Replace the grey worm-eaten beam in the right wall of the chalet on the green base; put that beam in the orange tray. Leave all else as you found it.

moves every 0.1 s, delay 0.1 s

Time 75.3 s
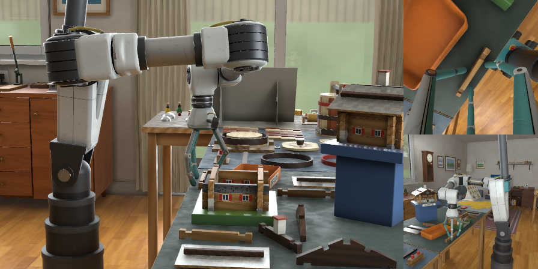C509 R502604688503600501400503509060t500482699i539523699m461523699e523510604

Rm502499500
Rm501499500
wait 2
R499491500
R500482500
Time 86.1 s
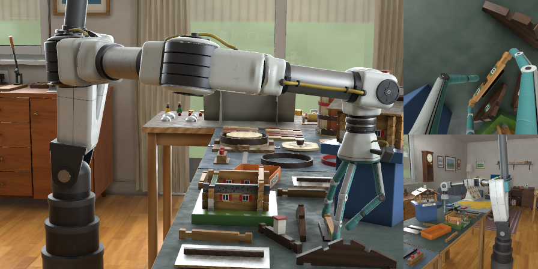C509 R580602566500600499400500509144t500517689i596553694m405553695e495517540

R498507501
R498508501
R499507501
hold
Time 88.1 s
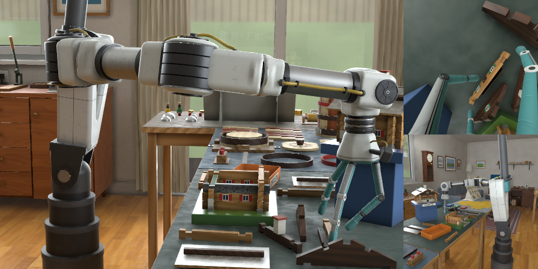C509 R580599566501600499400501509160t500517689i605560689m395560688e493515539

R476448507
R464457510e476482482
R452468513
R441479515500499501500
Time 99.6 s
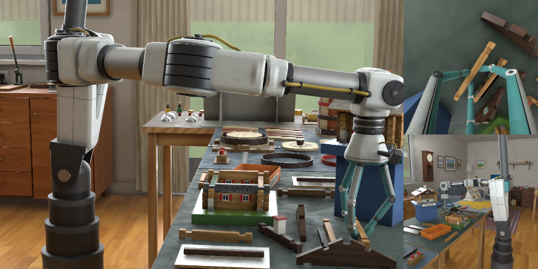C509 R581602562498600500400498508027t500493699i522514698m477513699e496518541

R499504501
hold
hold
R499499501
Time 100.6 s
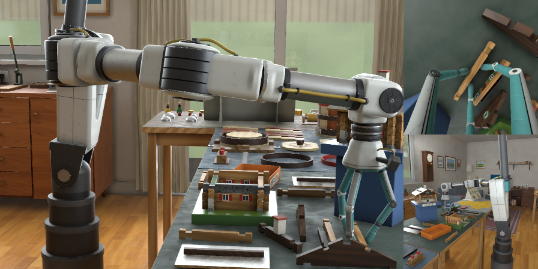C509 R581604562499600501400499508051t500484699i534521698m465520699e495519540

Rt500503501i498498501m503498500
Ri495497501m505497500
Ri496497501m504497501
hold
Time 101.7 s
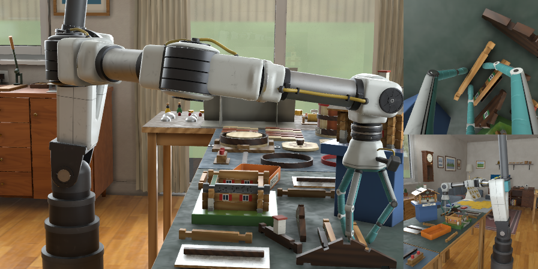C509 R581604562499600501400499508051t500484699i535520699m465520700e495519540

R480473506500492500500
R464474511500484500500e476487479
R450477514500476500500e467489473
R442480517500469500500e461489471
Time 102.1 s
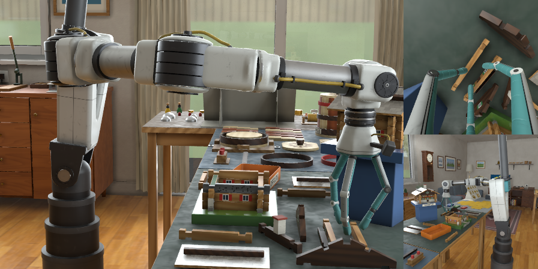C509 R576596563500600501400500500051t500484699i535520699m465520700e491515536

R440482519500465500500e461495473
R443483520500463500500e464496477
R447484522500462500500
R451484525500462501500
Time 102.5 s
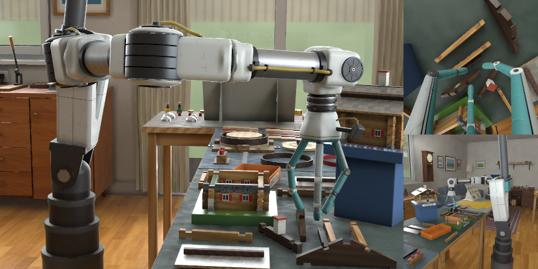C509 R558591568500600501407501464051t500484699i535520699m465520700e478512527

R453484529500462501500
R456484533500462501500
R458484536500462501500
R460484540500462500500
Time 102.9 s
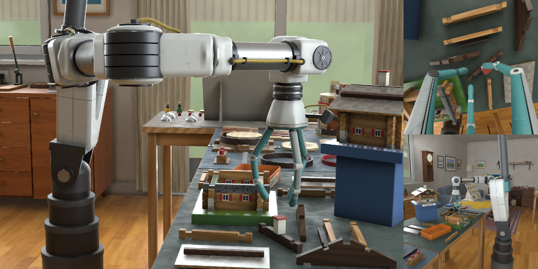C509 R541585578500600500434500425051t500484699i535520699m465520700e471511523

R462483544500463500500e501494501
R462484547499465500500e506490504
R464485548499469501500e512490507
R468492542500475501500
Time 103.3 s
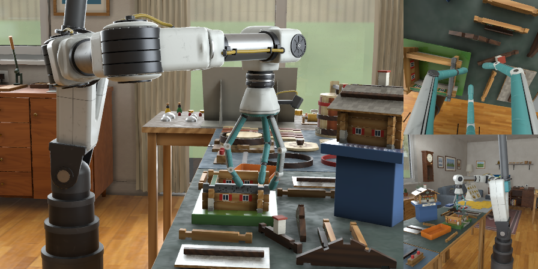C509 R528580591501600500469500405051t500484699i535520699m465520700e472508524

R474500534500481501500
R483507522500488501500
R490510513
R495508506501497500500
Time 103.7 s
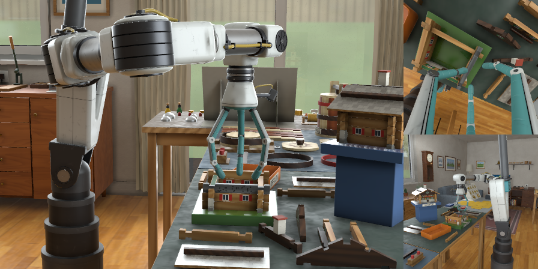C509 R521580602500600499490499401051t500484699i535520699m465520700e476508526

hold
hold
R499499501500500500500
hold
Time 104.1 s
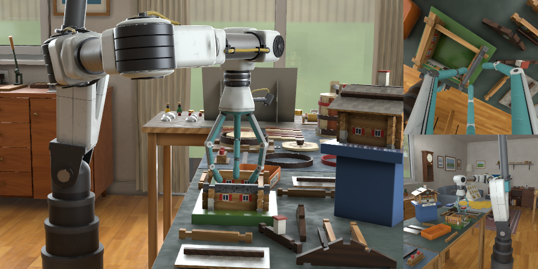C509 R520582602500600500492500400051t500484699i535520699m465520700e476508526

hold
R500500502
R501502502
R501508502499501500500
R501513501
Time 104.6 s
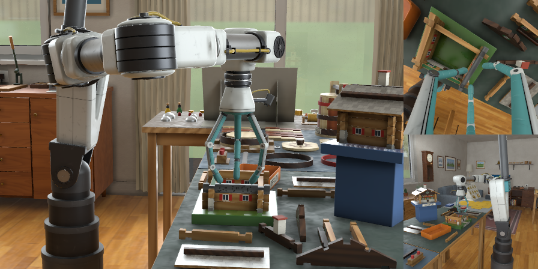C509 R520583603500600500491500400051t500484699i535520699m465520700e476509526

R500515501
R500513501
R499508501
hold
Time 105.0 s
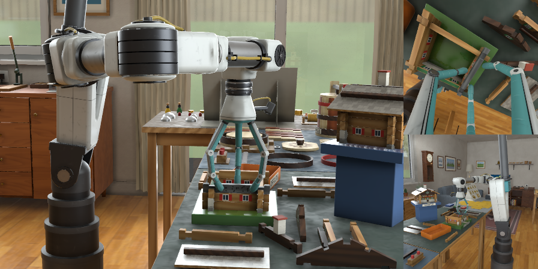C509 R521588602500600499491499400051t500484699i535520699m465520700e477510526

hold
hold
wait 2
Rt500509500i488493500m510494500
Rm512493500
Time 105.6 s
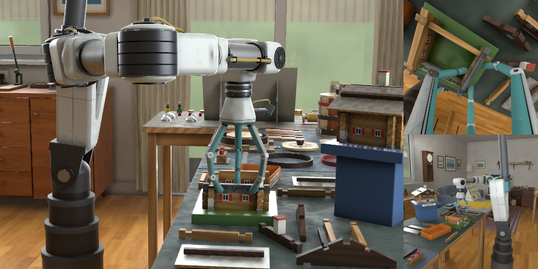C509 R520588602500600499491499400051t500485699i534520699m465520700e477511526

hold
Rt500502500
Rt500504500i497498500m503497500
Rt500506500i497497500m503496499
Rt500507500i496496500m504496499
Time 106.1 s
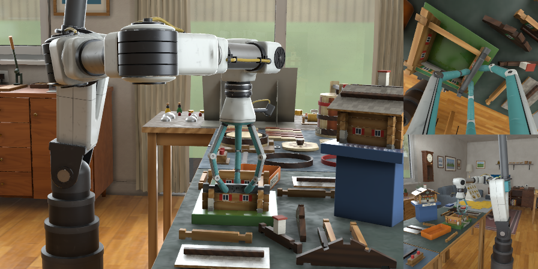C509 R520588602500600499491499400029t500492700i523514700m476514700e477511526

Rt500508499m504495499
Rt500508497i497495499m504494499
Rt500508495i498495498
hold
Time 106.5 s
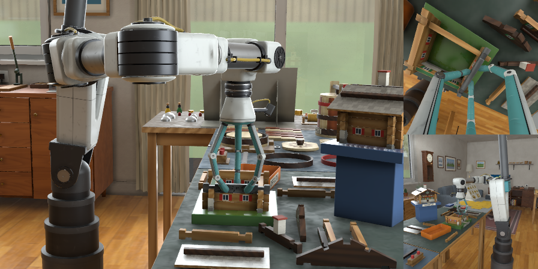C509 R520588602500600499491499400027t500493700i522514700m477514700e477511526

hold
hold
hold
R499494501
R499489502
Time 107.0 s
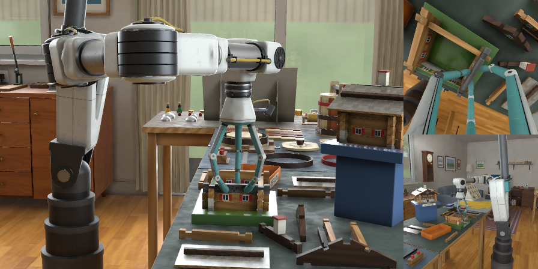C509 R520588602500600499491499400027t500493699i523514699m477514700e477511526

R500481504500502499500
R500476508500505500500
R503473521500511500500
R506474535500517500500e527484520
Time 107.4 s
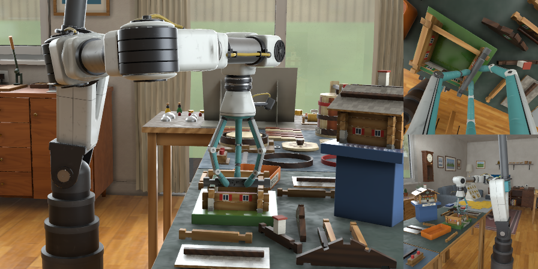C509 R521584603500600499489499401027t500493699i523514699m477514700e477509527

R509480550500526500500e538483529
R511487560500532500500e545486537
R511494563501537500500e545490541
R511499561501539499500e542490544
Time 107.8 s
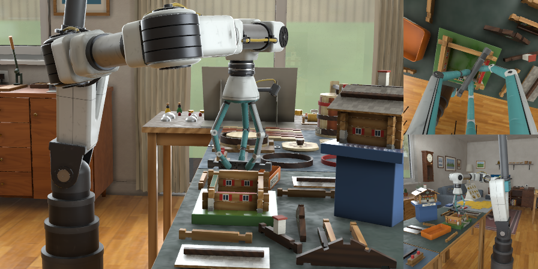C509 R523577616500600499465499406027t500493699i523514699m477514700e489504536

R510501558501540499500
R509502556501540499500
R509502554501540500500
R509503554501540500500
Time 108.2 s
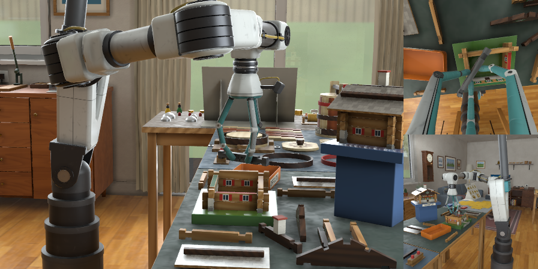C509 R527577638500600500425500434027t500493699i523514699m477514700e505500554

R509503554501541500500
R509503555501541499500
R509503557501541499500
R510504559501540499500e521495553
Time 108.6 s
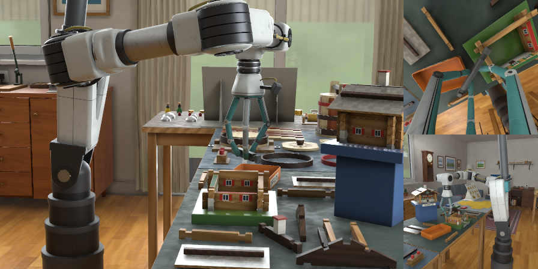C509 R530579655500600500403500474027t500493699i523514699m477514700e513499570

R510508561501538500500
R511512561501536500500
R509519554501530500500
R507523543500523500500
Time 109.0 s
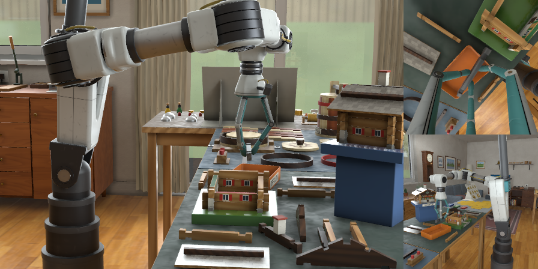C509 R533581672500600501401500511027t500493699i523514699m477514700e518498585

R504522527501514499500
R502517515501508499500
R500511506
hold
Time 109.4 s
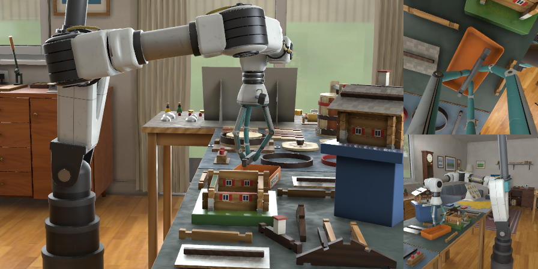C509 R535588683500600501405500531027t500493699i523514699m477514700e521502595

hold
hold
hold
hold
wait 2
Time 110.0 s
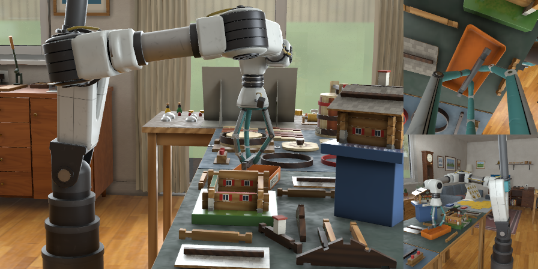C509 R535590683501600502405500532027t500493699i523514699m477514700e521503596

R499499500
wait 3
R499500499500500501500
R499502497501499502500
R499509497
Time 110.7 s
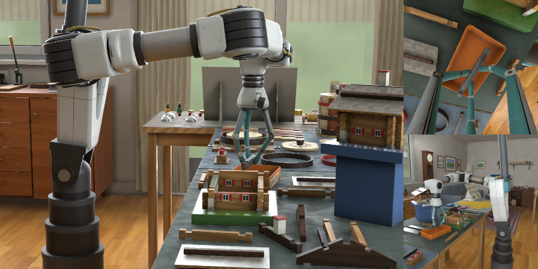C509 R535590683500600502405499532027t500493699i523514699m477514700e521503595

R500516498
R499524500500499501500
R499528501
R499527501
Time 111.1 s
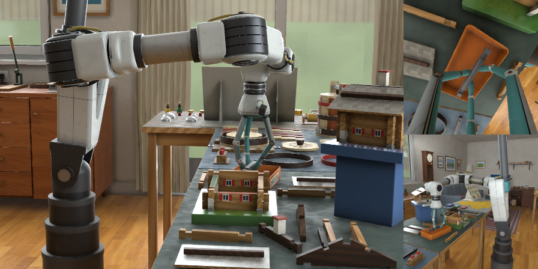C509 R535595682498600502405498531027t500493699i523514699m477514700e521506594

R499523500
R499516500
R499509501
hold
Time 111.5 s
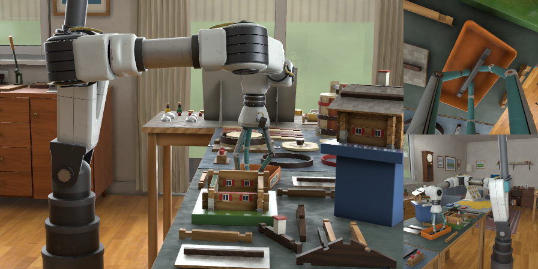C509 R535603682498600502405497531027t500493699i523514699m477514700e522511595

hold
hold
hold
Rt500488500i517510500m485509500
Rt500488499m483510500
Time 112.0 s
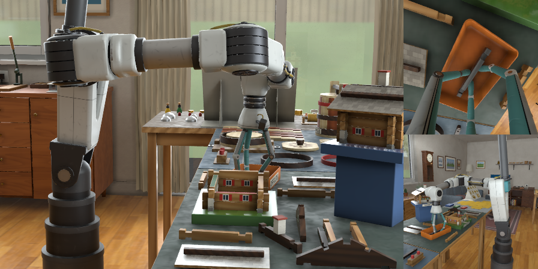C509 R535603682498600502405497531027t500493699i523514699m477514700e522511595

Rt500488499i517510500m483510500
Rt500497500i504502499m495502499
Rt500502501i497498500m503498500
Rt500504501i495496500m505497500
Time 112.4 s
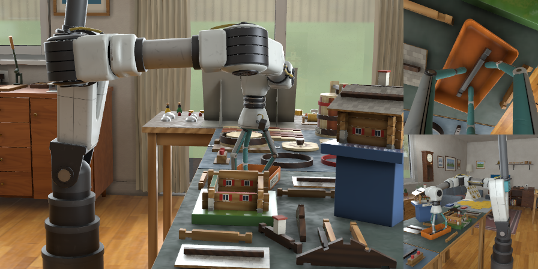C509 R535603682498600502405497531063t500481698i540524699m460524700e522511595

hold
Ri498498500m502499500
Rm501499500
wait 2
R499491501
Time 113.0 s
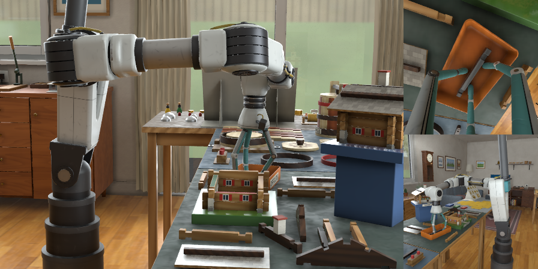C509 R535603682498600502405497531051t500484699i535520699m465520700e522511595

R499482501
R499471500500499500500
R498463498500497500500
R497459491500495500500
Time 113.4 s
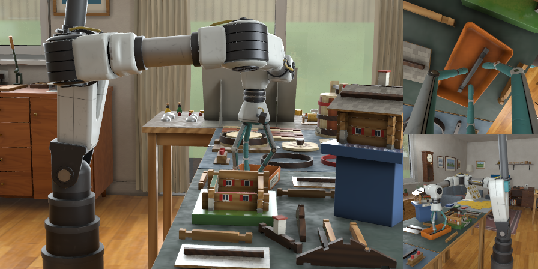C509 R535598682498600503405497531051t500484699i535520699m465520700e522509594

R494459482500492499500
R491463469500488499500
R488468457500484499500e485481456
R485474447499480500500e481487446
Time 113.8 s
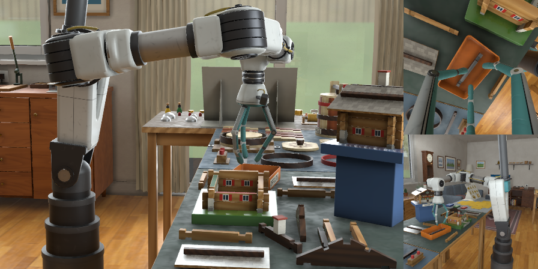C509 R534585675499600503402498521051t500484699i535520699m465520700e520502588

R483480439499477500500e477493441
R482486435499474500500e473499438
R482491432499472500500e468503435
R481495431499469500500e464507436
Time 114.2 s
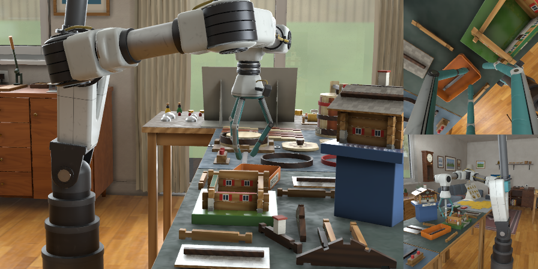C509 R529579655499600502400499495051t500484699i535520699m465520700e513499570

R481498431499468499500e459508437
R481500431499466499500e454509438
R481501431499466499500
R481501431499466500500
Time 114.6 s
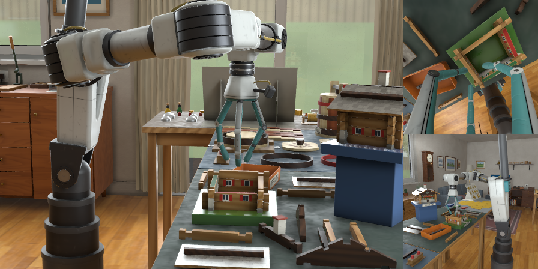C509 R523579632500600502408500460051t500484699i535520699m465520700e501501549

R481501432499466500500
R481501432499466500500
R481502432499466500500
R481504431498467500500e432515460
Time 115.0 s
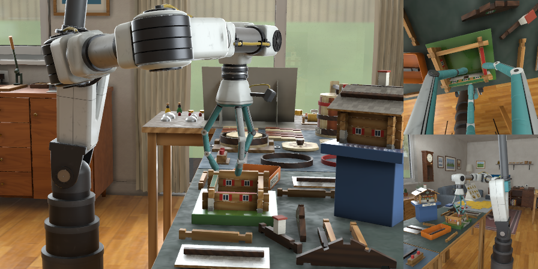C509 R518579610500600502429501429051t500484699i535520699m465520700e483505531

R481506431498469500500e430516465
R481510432498471500500e429517470
R482514434499473500500e430518476
R483521440499477500500e434518481
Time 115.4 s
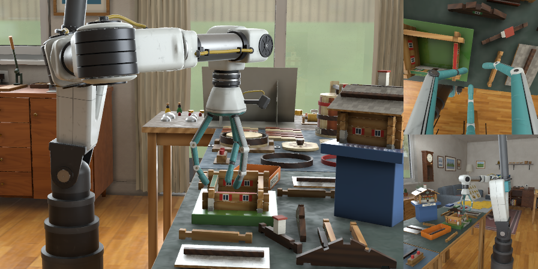C509 R513582587500600500457500410051t500484699i535520699m465520700e461510518

R485526448499481500500
R488531460499485500500
R492533472499488500500
R495528484499492500500
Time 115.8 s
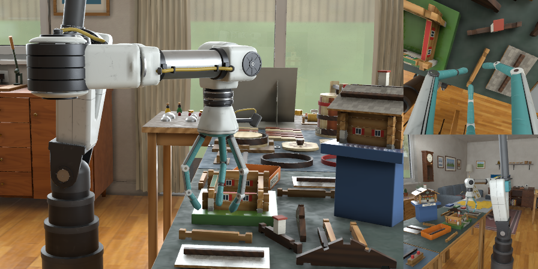C509 R508591570500600500477500403051t500484699i535520699m465520700e442516513

R497521493
R498512498
R499505500500499499500
hold
